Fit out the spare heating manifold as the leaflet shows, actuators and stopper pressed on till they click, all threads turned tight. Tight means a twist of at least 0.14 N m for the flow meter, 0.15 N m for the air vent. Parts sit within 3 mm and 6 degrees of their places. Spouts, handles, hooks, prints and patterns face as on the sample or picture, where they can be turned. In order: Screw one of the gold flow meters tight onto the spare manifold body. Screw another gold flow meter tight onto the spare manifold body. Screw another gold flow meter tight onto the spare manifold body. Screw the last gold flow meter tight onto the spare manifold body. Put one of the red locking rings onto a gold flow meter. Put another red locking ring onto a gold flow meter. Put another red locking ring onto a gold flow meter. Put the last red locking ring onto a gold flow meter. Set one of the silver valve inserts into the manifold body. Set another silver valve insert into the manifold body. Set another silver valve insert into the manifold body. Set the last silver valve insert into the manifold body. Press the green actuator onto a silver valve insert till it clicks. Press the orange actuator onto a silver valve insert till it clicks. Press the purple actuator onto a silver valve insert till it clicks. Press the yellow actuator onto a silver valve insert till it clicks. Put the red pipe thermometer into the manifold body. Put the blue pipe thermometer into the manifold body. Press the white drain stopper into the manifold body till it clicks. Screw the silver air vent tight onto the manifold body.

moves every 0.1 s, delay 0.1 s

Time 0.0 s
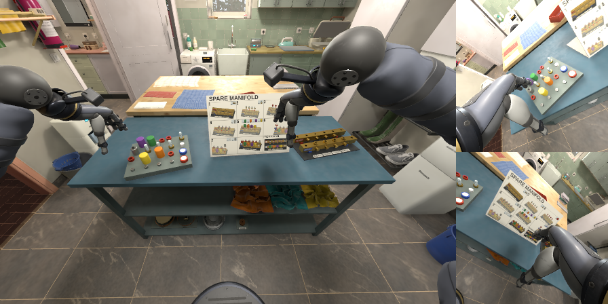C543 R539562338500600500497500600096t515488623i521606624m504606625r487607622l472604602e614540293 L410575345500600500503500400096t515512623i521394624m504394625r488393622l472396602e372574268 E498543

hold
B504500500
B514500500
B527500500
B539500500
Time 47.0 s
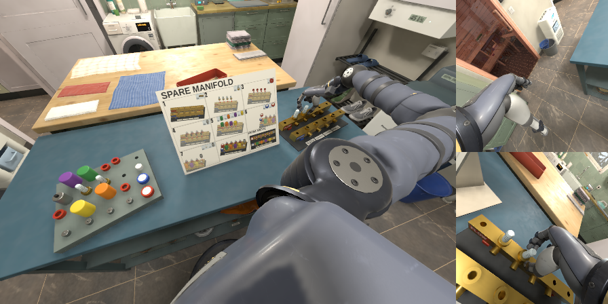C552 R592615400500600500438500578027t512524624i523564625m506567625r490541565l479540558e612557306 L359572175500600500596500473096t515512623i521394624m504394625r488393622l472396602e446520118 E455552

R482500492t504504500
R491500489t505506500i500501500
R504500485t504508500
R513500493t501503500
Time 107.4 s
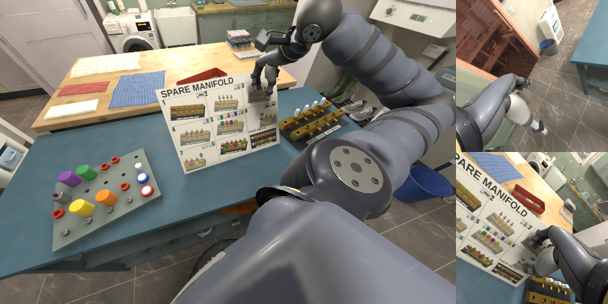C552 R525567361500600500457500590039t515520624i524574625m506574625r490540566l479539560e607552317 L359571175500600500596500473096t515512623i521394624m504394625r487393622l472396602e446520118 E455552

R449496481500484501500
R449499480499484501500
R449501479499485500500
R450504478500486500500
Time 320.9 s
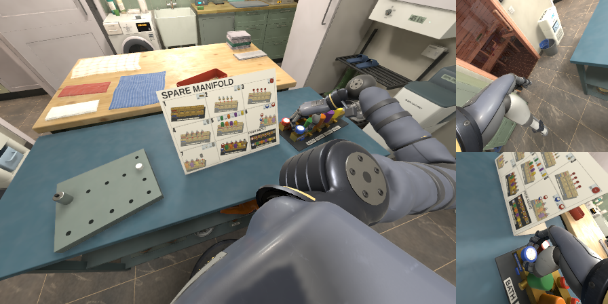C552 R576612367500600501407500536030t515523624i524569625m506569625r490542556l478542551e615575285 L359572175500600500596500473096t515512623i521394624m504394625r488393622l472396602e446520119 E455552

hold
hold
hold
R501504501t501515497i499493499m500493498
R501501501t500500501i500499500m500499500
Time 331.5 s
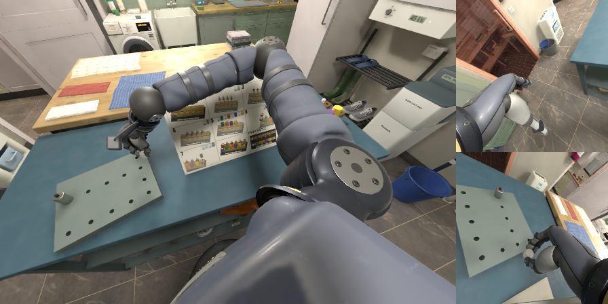C552 R433597325499600500405499530015t515533624i524562626m506562625r491541558l479540553e526541356 L359572175500600500596500473096t515512623i521394624m504394625r487393622l472396602e446520118 E455552

R548471503500490500500
R549476509500488500500
R550480515499487499500r500501499l500501499
R549484521499487499500
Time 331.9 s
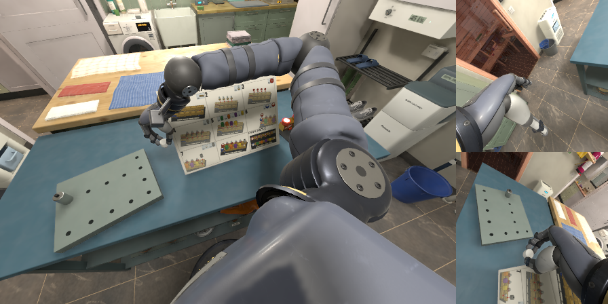C552 R454585327499600501401499515015t515532624i524562625m506562625r490541557l478541552e550539355 L359572175500600500596500473096t515512623i521394624m504394625r488393622l472396602e446520119 E455552

R549487525500487499500
R549489526500489499500
R548489526499492500500
R549491526499495500500
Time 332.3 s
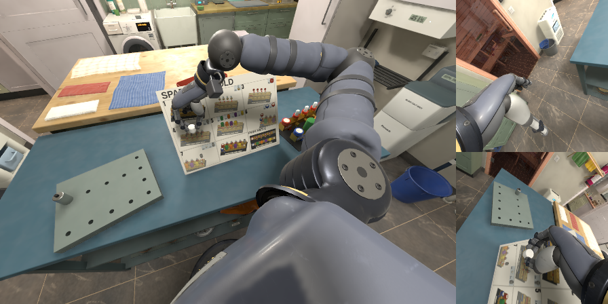C552 R475580337500600500400500498015t515532624i524562625m506562625r490542556l478542551e575544347 L359572175500600500596500473096t515512623i521394624m504394625r488393622l472396602e446520118 E455552

R550492525
R551495523500502499500
R551497522500505499500e532516468
R551499521500507499500e529519468
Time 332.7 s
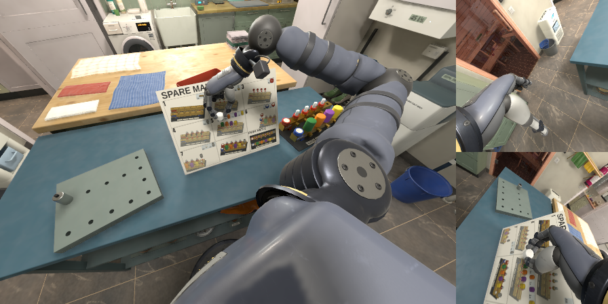C552 R494577347499600500400499497015t515532624i524562625m506562625r490542556l478542551e593550334 L359572175500600500596500473096t515512623i521394624m504394625r488393622l472396602e446520118 E455552

R552501519500509499500e525519468
R552503518500511499500
R553504518500512500500
R553505518500514500500
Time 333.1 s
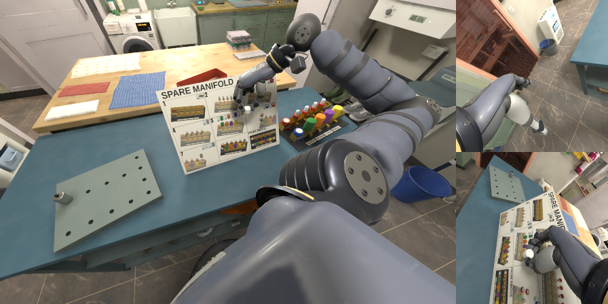C552 R520577356500600500401500512015t515532624i524562625m506562625r490542556l478542551e605559320 L359572175500600500596500473096t515512623i521394624m504394625r488393622l472396602e446520118 E455552

R552505518500515499500t503518494r500501499e515514468
R552505518500516499500e511513472
R552505519500517499500e509511474
R551506520500518499500e507508477
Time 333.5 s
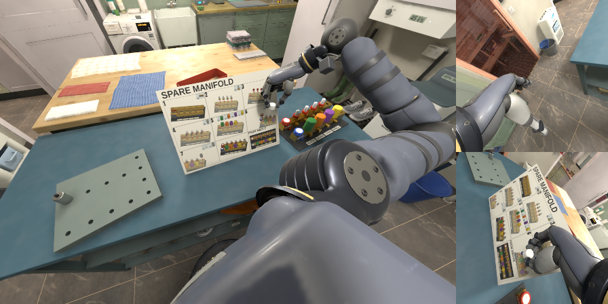C552 R540579363499600500405499532015t515532624i524562625m506562625r490543556l478542551e612565306 L359572175500600500596500473096t515512623i521394624m504394625r487393622l472396602e446520118 E455552

R551506520500518499500e506507479
R551506520500518499500
R551505520500519499500
R549505520501519500500
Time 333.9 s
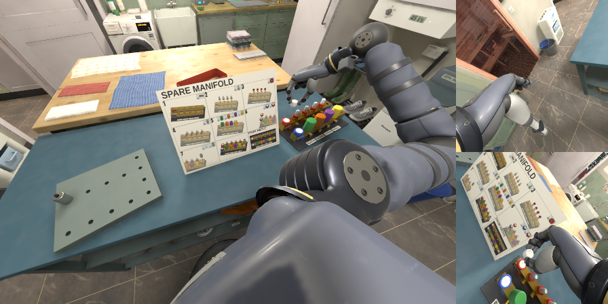C552 R565582373500600499419500559015t515532624i524562625m506562625r490543555l478542551e614567297 L359572175500600500596500473096t515512623i521394624m504394625r487393622l472396602e446520118 E455552

R548505520501519500500e502502491
R547505520500519499500e501500496
R546505520500520499500e500500499
R544504520500520499500
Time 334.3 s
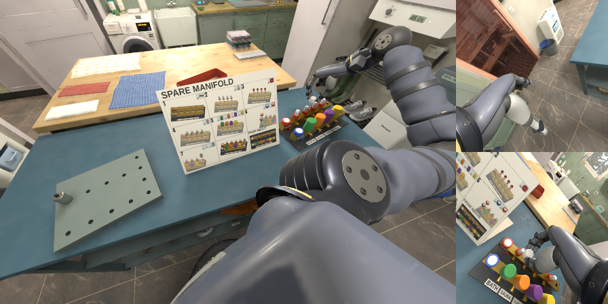C552 R586584381500600499439500580015t515532624i524562625m506562625r490543555l478542551e615567293 L359572175500600500596500473096t515512623i521394624m504394625r488393622l472396602e446520118 E455552

R543504519500519500500
R541504518501519500500
R540504518501519499500
R540505518500519499500
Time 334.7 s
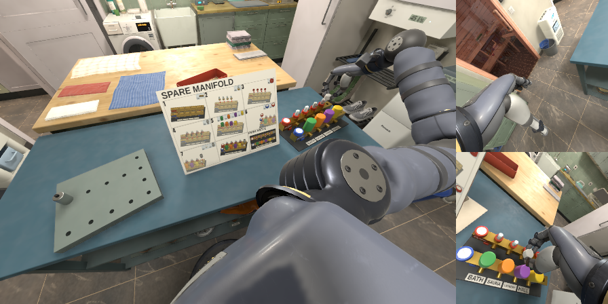C552 R605586389499600500465500594015t515532624i524562625m506562625r490543555l478542551e615566294 L359572175500600500596500473096t515512623i521394624m504394625r488393622l472396602e446520118 E455552

R539507518500519499500
R539510517500520499500e498497510
R538513517501519499500e497500512
R537518516501518499500
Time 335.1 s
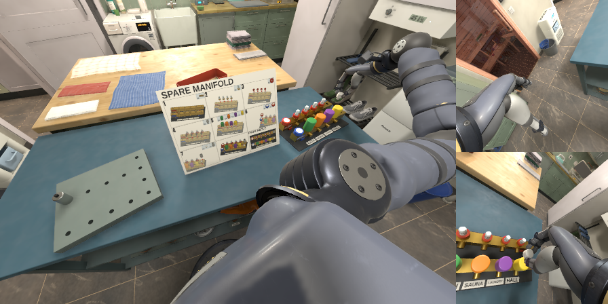C552 R622590397500600499494501600015t515532624i524562625m506562625r490543555l478542551e615563297 L359572175500600500596500473096t515512623i521394624m504394625r488393622l472396602e446520118 E455552

R535523514500517500500
R529527511500513500500t503518494i497488496
R521528508501509499500
R512525505501506499500
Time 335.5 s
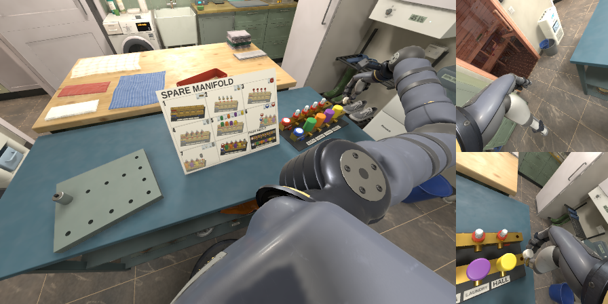C552 R636600402499600499515501599015t516532624i524562625m506562625r490543555l478542551e613563303 L359572175500600500596500473096t515512623i521394624m504394625r488393622l472396602e446520118 E455552

R506522503
R502516501500501500500
R500511500
R500506500
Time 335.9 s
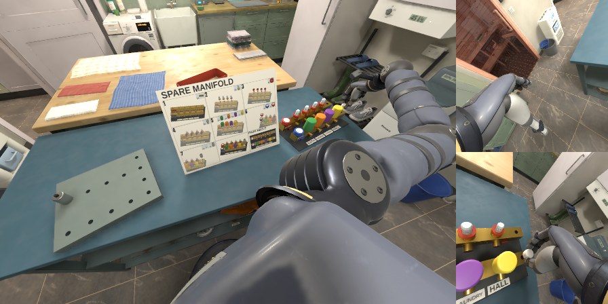C552 R639609403500600500520500598015t516532624i523562625m506561625r490543555l478542551e612565304 L359572175500600500596500473096t515512623i521394624m504394625r488393622l472396602e446520118 E455552

R500503500
hold
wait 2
R501501499t503525491i498485495m500490496
R501502498t503526490m500489495
